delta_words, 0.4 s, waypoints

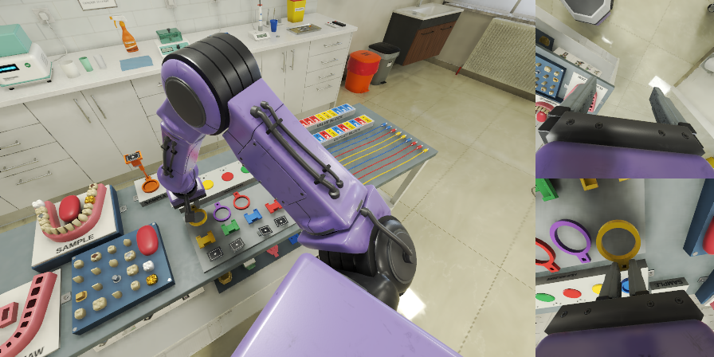R -244 602 418, -13 97 22, -87 0 -50, 17. L -533 308 -235, 0 100 0, -61 0 -80, 94. Base. Head -53 48. Camera 650, 0 75 66, 100 0 0

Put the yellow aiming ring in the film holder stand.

R right 1 up 15 away 91 tipaway 0 close 4 L away 1 B500500500
